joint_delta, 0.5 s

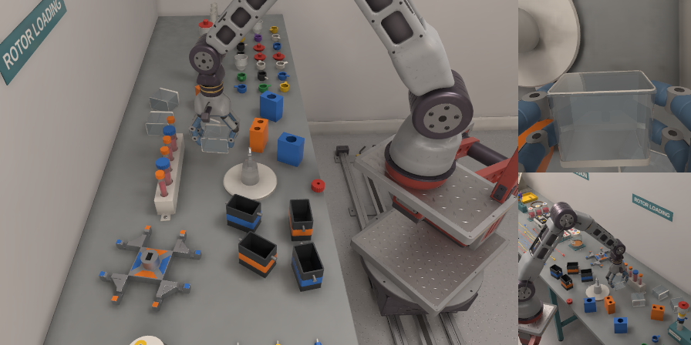R joints 49 33 106 0 40 -4, 650 -408 96, 0 0 -100, 71 -70 0, 67, tips 18 -43 146, 18 40 146, -18 41 146, -18 -42 146. Torso joints 376. Base. Camera 1101 367 785, -45 -58 -68, -79 61 0

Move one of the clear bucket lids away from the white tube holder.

R480505340500657496485t500538488i500444476m500445476r500558475 B500500500
